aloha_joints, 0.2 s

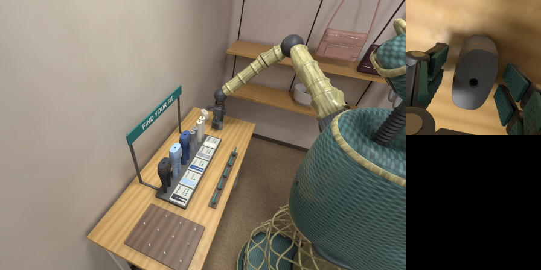R joints 130 57 10 100 -72 -45 27, 653 -569 36, 0 0 -100, -12 -99 0, 68. Torso joints 720. Camera 413 579 963, 21 -71 -67, -95 -32 4
[2.275, 1.001, 0.182, 1.749, -1.251, -0.789, 0.473, 0.61, 0.720]

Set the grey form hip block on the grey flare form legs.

[2.249, 1.002, 0.194, 1.742, -1.262, -0.776, 0.479, 0.61, 0.720]
